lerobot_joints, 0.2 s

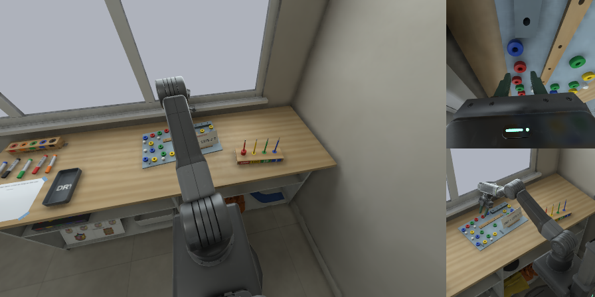R joints -8 77 33 26 74 78, 765 128 50, -9 41 -91, -98 -20 0, 42. Torso joints 485. Base. Head -11 49. Camera -90 -15 764, 64 -13 -76, -20 -98 0
{"j1.pos": -7.5, "j2.pos": 77.2, "j3.pos": 32.6, "j4.pos": 25.9, "j5.pos": 73.8, "j6.pos": 77.8, "grip.pos": 38, "t1.pos": 485.2, "forward.pos": 0.0, "left.pos": 0.0, "turn_left.pos": 0.0, "pan.pos": -11.5, "tilt.pos": 48.9}

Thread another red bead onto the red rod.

{"j1.pos": -7.5, "j2.pos": 78.2, "j3.pos": 32.2, "j4.pos": 26.0, "j5.pos": 73.2, "j6.pos": 77.5, "grip.pos": 38, "t1.pos": 485.2, "forward.pos": 0.0, "left.pos": 0.0, "turn_left.pos": 0.0, "pan.pos": -11.4, "tilt.pos": 48.9}
